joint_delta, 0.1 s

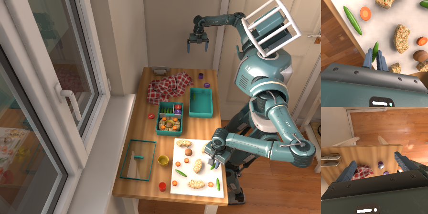R joints 121 84 -109 115 -83 100 -70, 359 -402 153, 0 -1 -100, -98 -19 1, 110. L joints 75 104 -86 128 -94 80 -104, 273 433 43, 0 0 -100, 79 -62 0, 14. Torso joints 417. Base. Camera 438 1136 1099, 9 -71 -70, -100 -10 -3

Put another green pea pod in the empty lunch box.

L522499554518541563527498
